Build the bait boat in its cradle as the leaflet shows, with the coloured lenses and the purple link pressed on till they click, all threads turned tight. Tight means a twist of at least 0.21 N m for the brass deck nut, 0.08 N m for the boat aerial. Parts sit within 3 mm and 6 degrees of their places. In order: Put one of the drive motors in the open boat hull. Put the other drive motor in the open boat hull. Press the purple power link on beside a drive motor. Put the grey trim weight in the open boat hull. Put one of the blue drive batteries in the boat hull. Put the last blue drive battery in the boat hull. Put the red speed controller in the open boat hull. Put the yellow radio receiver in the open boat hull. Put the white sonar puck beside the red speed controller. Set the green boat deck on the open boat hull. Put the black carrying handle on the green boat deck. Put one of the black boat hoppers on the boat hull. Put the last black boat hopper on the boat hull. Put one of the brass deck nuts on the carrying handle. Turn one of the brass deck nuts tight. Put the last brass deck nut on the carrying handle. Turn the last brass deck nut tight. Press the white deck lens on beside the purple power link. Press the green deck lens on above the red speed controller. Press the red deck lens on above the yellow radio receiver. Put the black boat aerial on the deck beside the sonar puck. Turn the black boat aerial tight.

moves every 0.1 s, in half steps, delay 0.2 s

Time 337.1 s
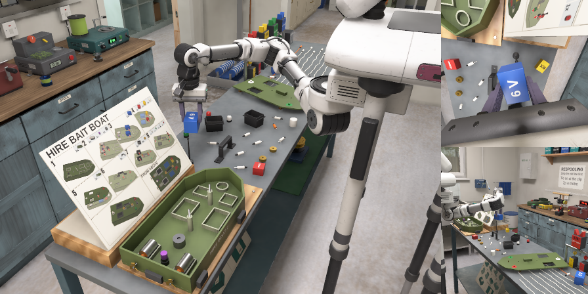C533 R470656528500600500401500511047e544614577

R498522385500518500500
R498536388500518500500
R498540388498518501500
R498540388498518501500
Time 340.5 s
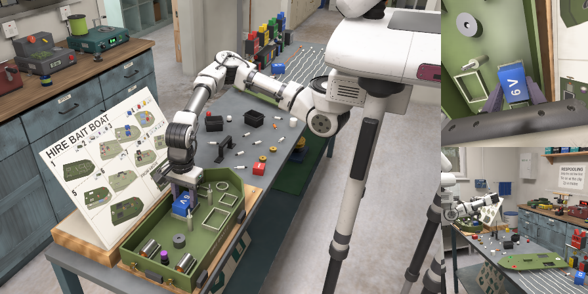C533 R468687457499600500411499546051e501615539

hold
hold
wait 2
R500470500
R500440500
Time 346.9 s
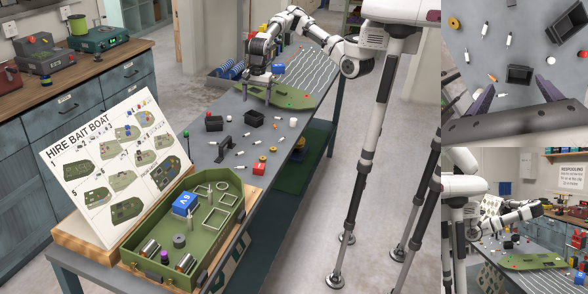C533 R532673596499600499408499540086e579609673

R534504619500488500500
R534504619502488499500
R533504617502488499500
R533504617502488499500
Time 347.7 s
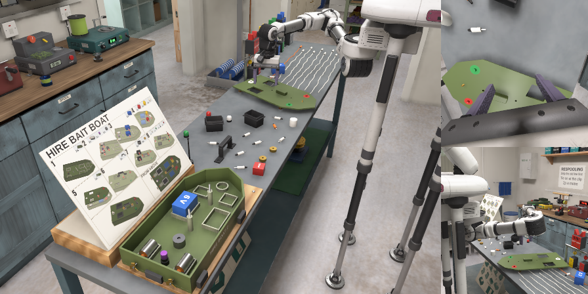C533 R547674647499600500403499523086e625618694

R533504617502488499500
R533504617502488499500
R534506619502488499500
R534506619502488499500
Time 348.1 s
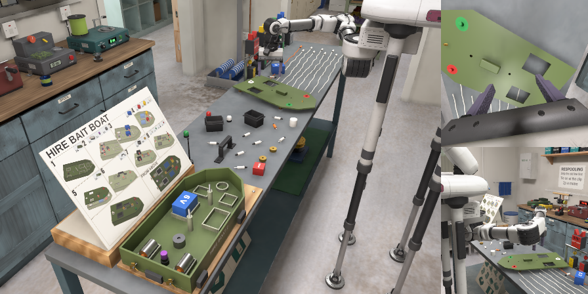C533 R555675673499600499401500513086e642624695

R534504619500488500500
R533504617500488500500
R533504617502490499500
R533504617502490499500
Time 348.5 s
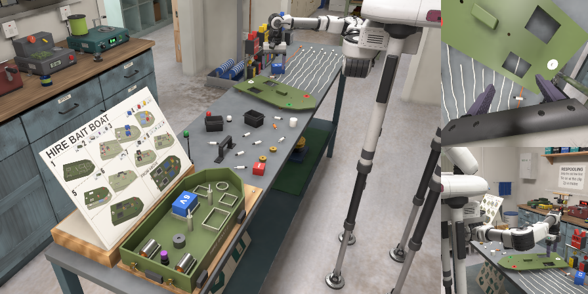C533 R562676698500600499400500504086e652627693

R533506617502492499500
R530506609500492500500
R526504597501494502500
R519502575503496500500
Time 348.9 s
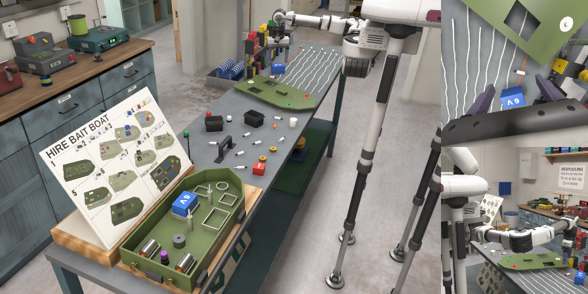C533 R570677724500600499400500497086e653629693

R513502552
R504500526502498499500
R499500508
R498500501
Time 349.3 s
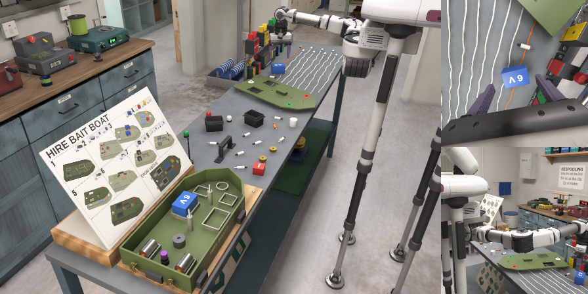C533 R575677741500600500400500494086e651629694

hold
R500502500
R498518501
R497538502
R496552501
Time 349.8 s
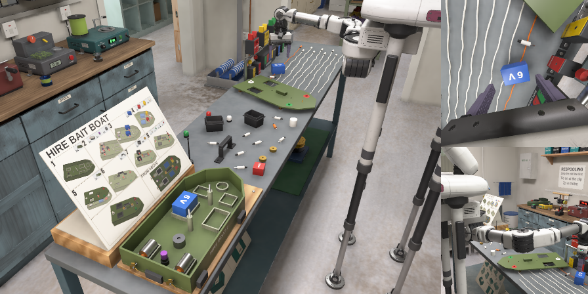C533 R575678742500600500400500493086e650629694

R497554500
R500546500
R500536500
R500520500
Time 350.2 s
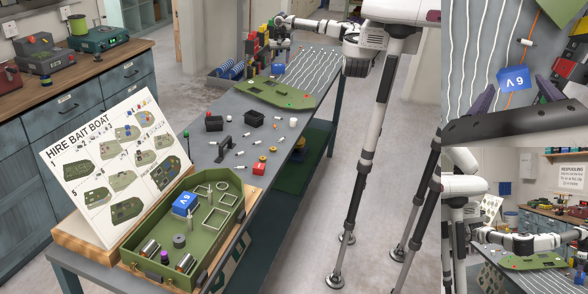C533 R574686742500600500400500493086e650634694

hold
hold
R500500500500500500460
R500500500500500500460
R500500500500500500460
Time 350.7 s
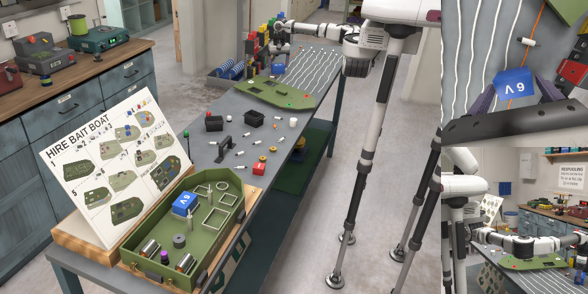C533 R574692742500600500400500493086e650636694

hold
R500500500500500500460
R500500500500500500460
R500500500500500500490
R500500500500500500490
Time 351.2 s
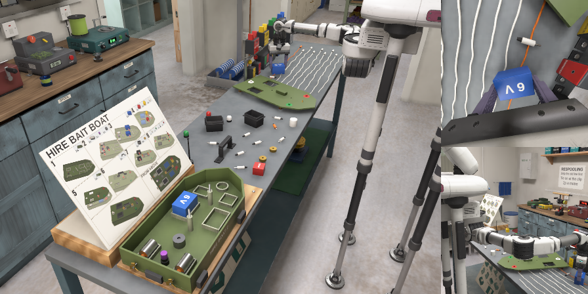C533 R574692742500600500400500493070e650636694

R500500500500500500490
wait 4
R500468500
R500434500
R500404500
R499392496e495458496
R491396470500498500500e496458495
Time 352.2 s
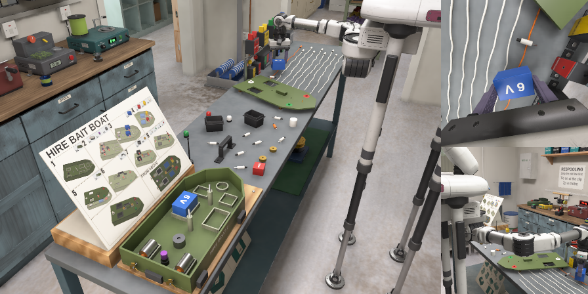C533 R574684742500600500400500493070e650633694

R480414438500496500500e503458493
R472448407500492500500e514472492
R467478386498488501500e514488495
R465496377498486501500
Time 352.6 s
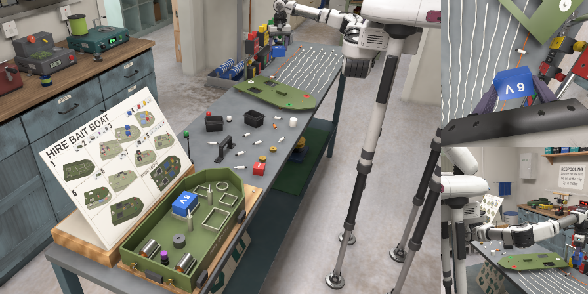C533 R571664733500600500400500491070e650624693

R464500375500486500500
R463500374500484500500
R463498374498484501500
R463498374498482501500
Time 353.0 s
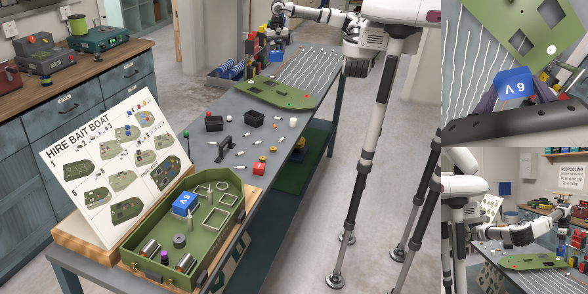C533 R565663710500600501402500482070e651622693

R463500374498482501500
R463498374500480500500
R463498374500480500500
R463500374497480500500
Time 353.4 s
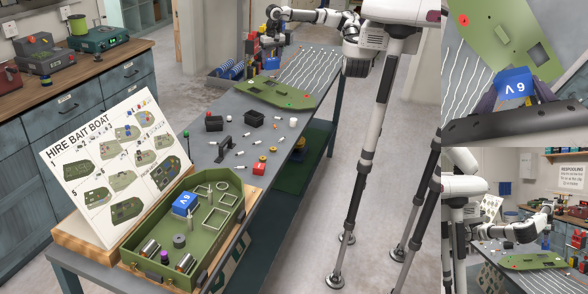C533 R556663680500600500405500468070e645620693

R463500374497478500500
R463498374498478501500
R463498374498478501500
R464498375500478500500
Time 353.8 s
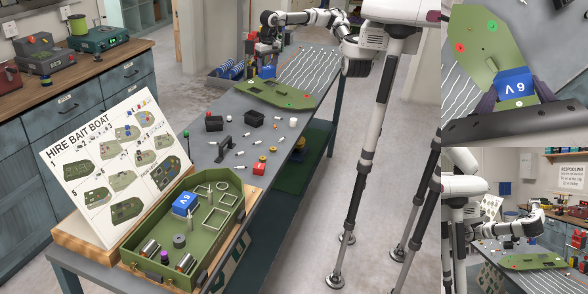C533 R548663653500600500411501454070e630617694

R464498375500478500500
R463498374498478501500
R464500375498478501500
R463500377500480500500
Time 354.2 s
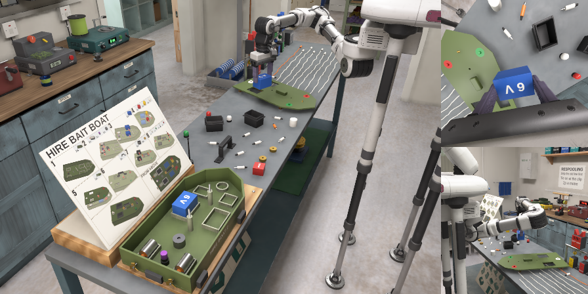C533 R540663626500600500420500440070e607613689

R464498375500480500500
R464498375498480501500
R464498375498480501500
R464500375500480500500
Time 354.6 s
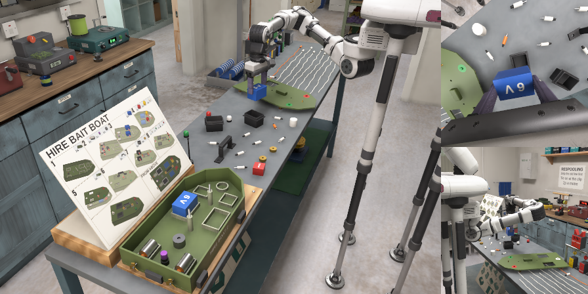C533 R532664599501600500431501428070e583610676

R464500375500482500500
R463498377498484501500
R464498378498484501500
R465500377501484502500
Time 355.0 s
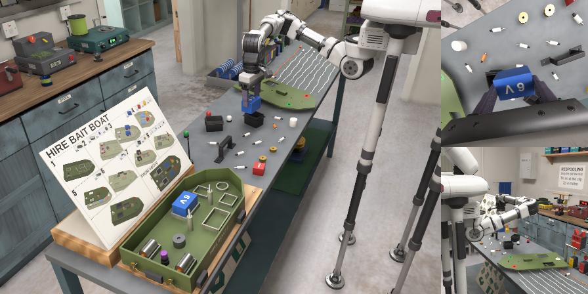C533 R524664572501600500441501419070e563609656

R465500377501486502500
R466500384498488501500
R469500396498490501500
R474498420498492501500
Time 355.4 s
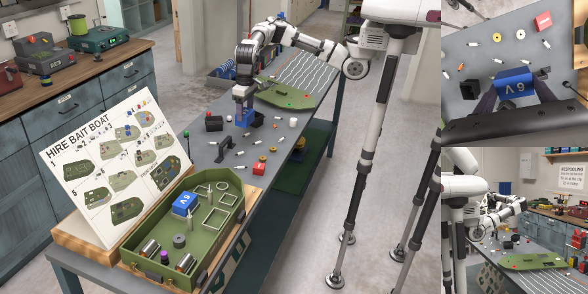C533 R516664546500600501451501413070e550610632

R482498444
R488498474
R495498494500500500500
hold
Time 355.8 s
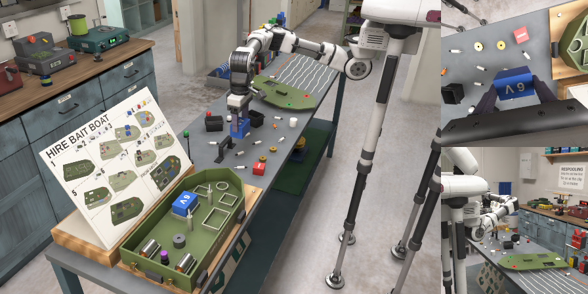C533 R512664530500600500455500411070e546613613

hold
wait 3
B499504500
B498509500
B496515500
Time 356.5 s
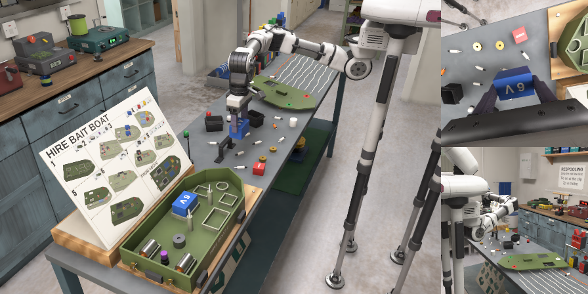C533 R511664530500600500455500411070e546613612

B495519500
B494523499
B493527499
B492531499
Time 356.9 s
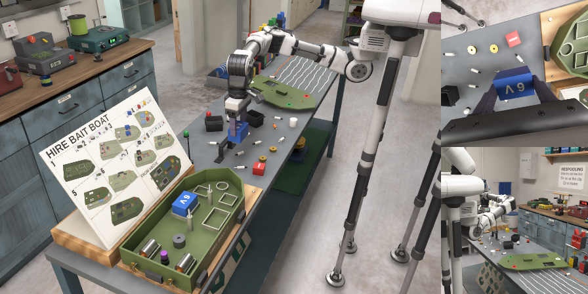C533 R510664523500600500455500411070e544613606

B492534499
B491537499
B490539499
B490541499
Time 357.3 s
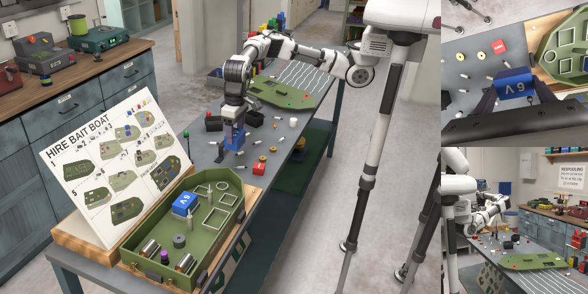C533 R506664510500600500454500411070e542613594

B489542499
B489543500
B489543500
B489543499
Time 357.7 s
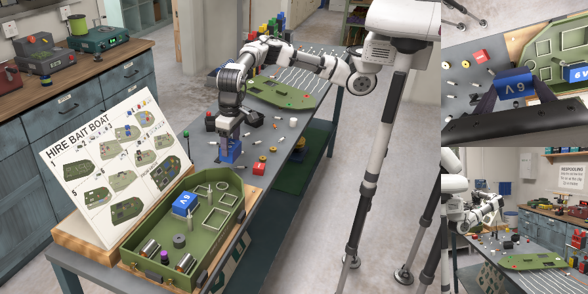C533 R502664492500600500454500411070e538613577

R500498500 B489543499
B490542499
B490539499
B491537499
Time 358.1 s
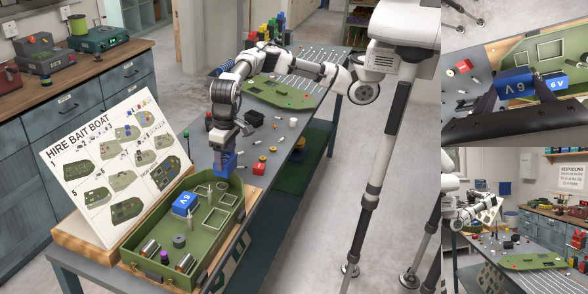C533 R498664473500600500454500411070e534613558

B492534499
B492531499
B493527499
B494523500
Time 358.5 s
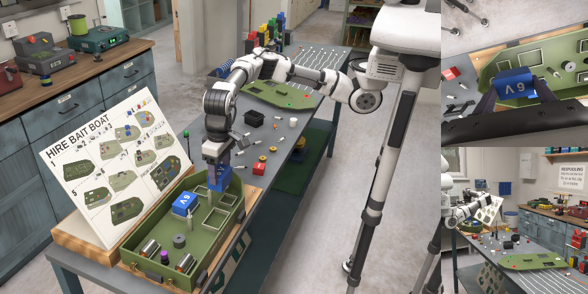C533 R494664458500600500454500411070e530613542

B495519500
B496514500
B498510500
hold
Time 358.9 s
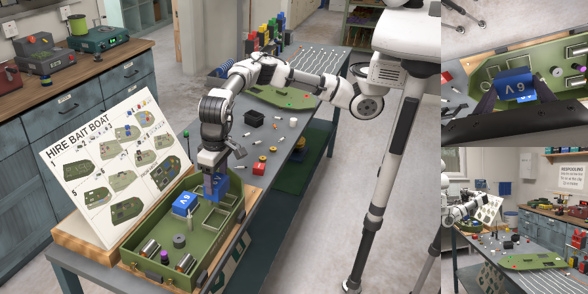C533 R492664449500600500454500411070e528613532

hold
hold
hold
hold
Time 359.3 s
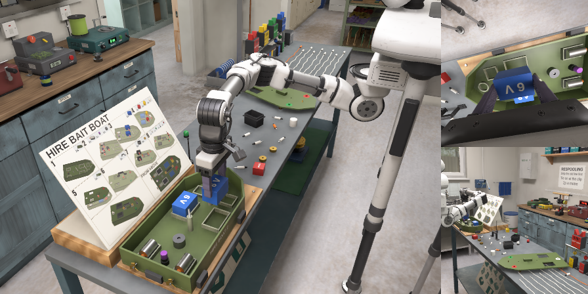C533 R491664447500600500454500411070e527613529

R500502500
R500520497
R501540494
R503558490500498500500
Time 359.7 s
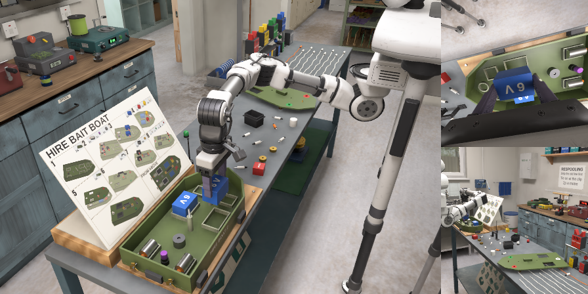C533 R491665447500600500454500411070e527613529

R501564492
R503554493
R500538497
R502520499
